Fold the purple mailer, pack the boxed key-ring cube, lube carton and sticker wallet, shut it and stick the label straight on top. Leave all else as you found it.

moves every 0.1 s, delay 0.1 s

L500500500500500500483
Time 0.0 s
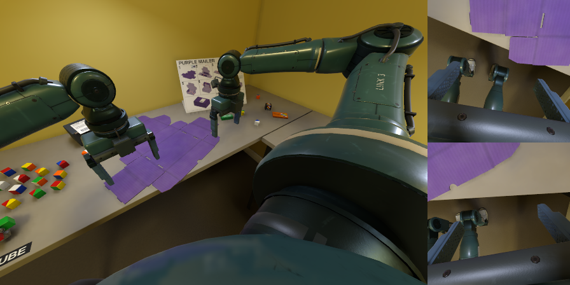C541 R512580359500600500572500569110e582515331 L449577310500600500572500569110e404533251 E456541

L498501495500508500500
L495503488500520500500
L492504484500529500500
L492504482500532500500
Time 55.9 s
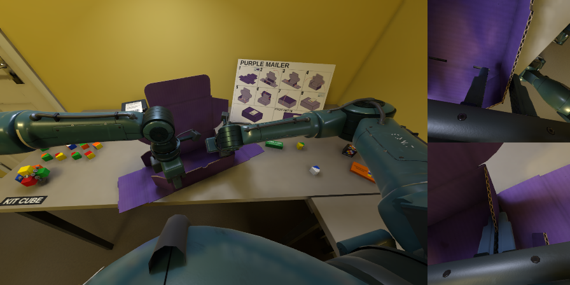C543 R505607354486578561597500524002e586548318 L471602312500600500545500411032e401537287 E487543

L489504510500505500500
L486501510500507500500
L486500511500508500500
R500510499 L485500512500508500500
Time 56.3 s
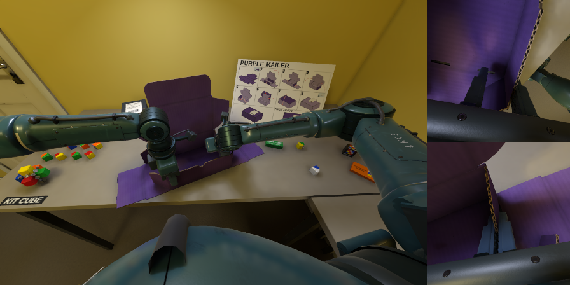C543 R504607354486578560597500523003e585548318 L466602316500600500537500407032e398538285 E487543

L486500512500507500500
L487500511500507500500
L488501511500506501500
L490501510500506501500
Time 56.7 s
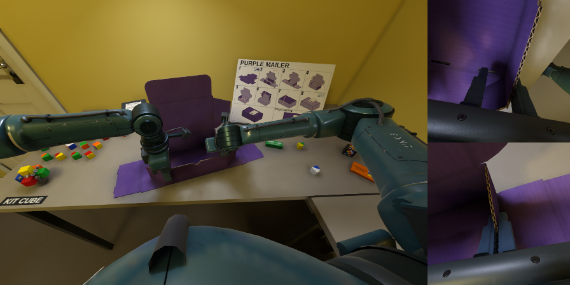C543 R505607354487578561597499522003e585549318 L461602320500600500528499404033e396538283 E487543

L492500508501505500500
hold
L498501503
hold
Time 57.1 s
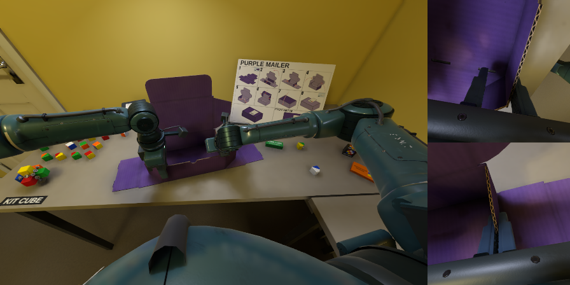C543 R505607354486578561597499522003e585549318 L459602321501600500524500403032e395538283 E487543

hold
L485500497505499502500
L471499495510498503500
L461498502512498503500e473494474
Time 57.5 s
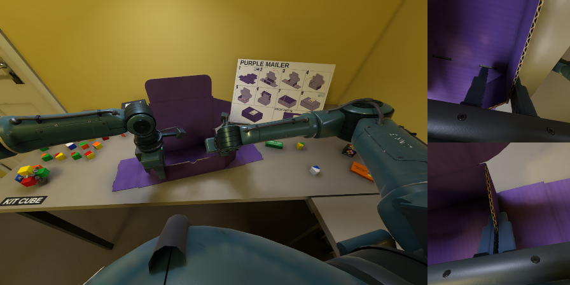C543 R504607353486579560597500524003e585548318 L454602320498600507525507403032e391537279 E487543

L465498512511499503500e480494479
L481496520508500502500
L500494524506500502500
L512490523
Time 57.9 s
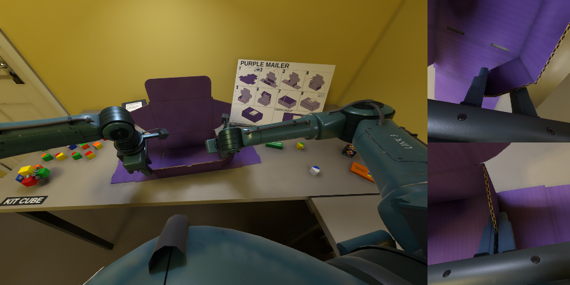C543 R505608354485577562597501523002e586549318 L445601326495598519525520405033e387536274 E487543

L520488518501500500500
L526488514499500498500
L529489513499499497500
L524491511
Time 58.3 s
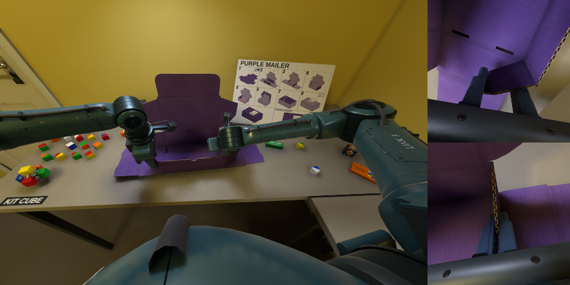C543 R507608356489577563598498519006e586549318 L450598330492599514523516404035e393535281 E487543

L517494509503498495500
L514496508504498494507
L513497508505497494500
hold
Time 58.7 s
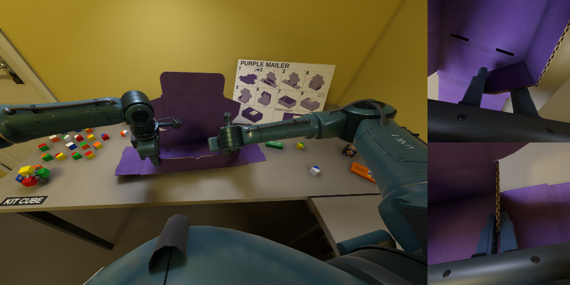C543 R508608356490577563598498519006e586549318 L451597331491599513521514403035e395534282 E487543

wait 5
L508500505
L504502502506496494500
L501503500506497495500
L498503499506498496500
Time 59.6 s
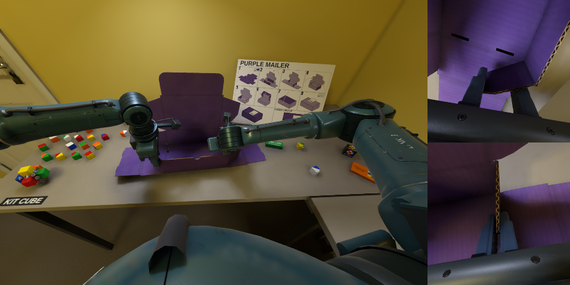C543 R507608356489577563598498519006e585549318 L451598330492599515523516404035e392535280 E487543

L496503498
L494502497504498498500e491499491
L494495497503498498500e490495490
L493485498
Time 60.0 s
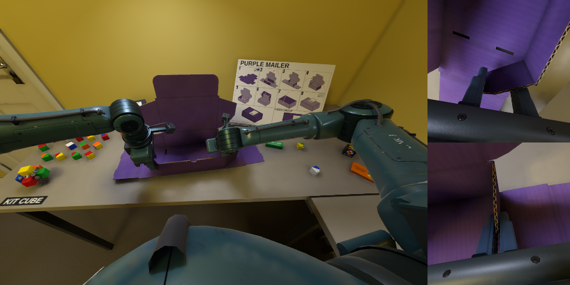C543 R505608354487577562598499521005e585549318 L448599328493598519524520405034e389534276 E487543

L496473499
L499468500
L502476501500500499510
L502489500
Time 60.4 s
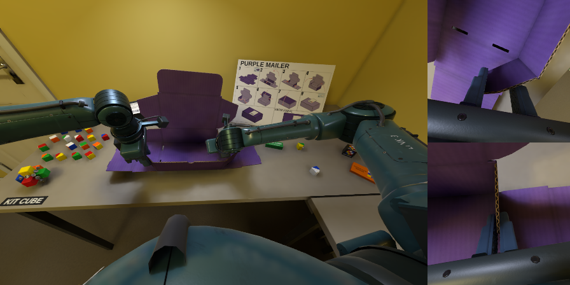C543 R504608354483577561597503524006e587550317 L445589327494598520525521405034e387531274 E487543

L501497500500500499493
hold
hold
hold
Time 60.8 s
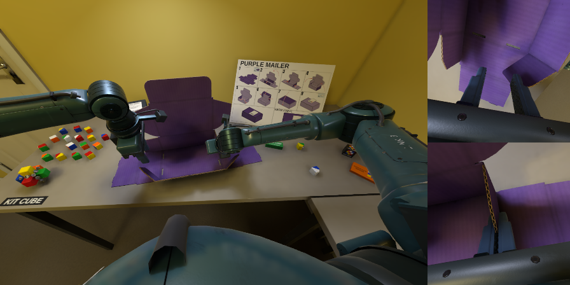C543 R505609353485578561597501524002e586550318 L446588327495598521525521405032e387531273 E487543

hold
L518499490506502502500
L535498478513503504500
L541500470518504504500e515492513
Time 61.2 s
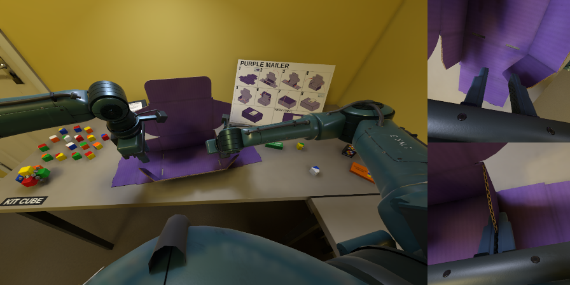C543 R505609353485578561597501524002e586549318 L451588324494596526523527406032e389530275 E487543

L535504468518503504500
L529510467518502504500
L524515471517500503500
L513523488511500501500
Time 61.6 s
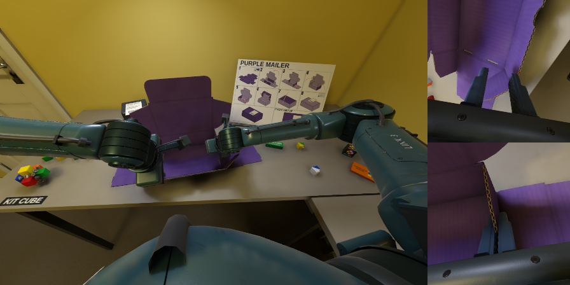C543 R504608353485578561597501524002e586549318 L464590311489586551517552416032e398529284 E487543

L503528508
L496531519
L496529519500500500500
L497518512e502506501
